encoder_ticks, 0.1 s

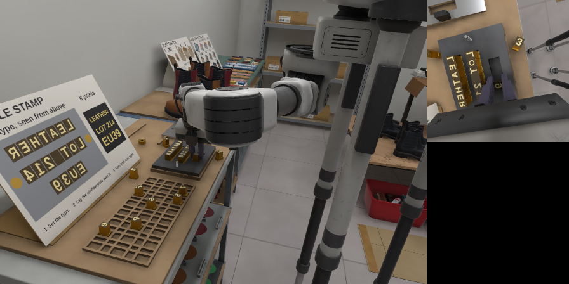R joints -77 95 100 143 87 63 25, 531 -35 54, 1 -31 -95, -100 -2 0, 17. Torso joints 676. Base. Camera 264 805 502, 23 -88 -42, -96 -28 6
1171,3135,3188,3676,3039,2767,2338,17,676,0,0,2048

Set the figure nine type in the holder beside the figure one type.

1168,3132,3196,3674,3046,2765,2341,0,676,0,0,2048
